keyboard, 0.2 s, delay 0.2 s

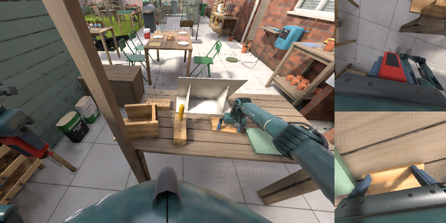R 380 603 463, 0 100 -1, -99 0 14, 110. L -397 312 184, 1 100 0, 100 -1 1, 42. Base. Head 0 44. Camera 633, 0 70 72, 100 0 0

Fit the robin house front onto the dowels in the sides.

R> a1 f6 L> x10
